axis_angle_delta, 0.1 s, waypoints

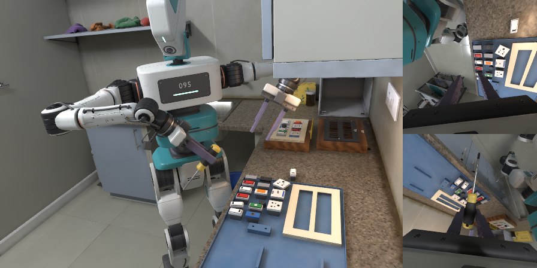R 421 -2 220, 0 67 -75, -100 0 0, 33. L 369 208 239, -1 -55 -84, 56 69 -46, 50. Base. Camera 1238 -209 666, -90 21 -39, 27 96 -11

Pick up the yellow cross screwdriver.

right position: 0.0 0.0 0.0; gripper: 0.0
left position: 4.3 -13.3 3.0; rotation: -0.32 0.59 0.75 31.0
base: 0.0 0.0 0.0
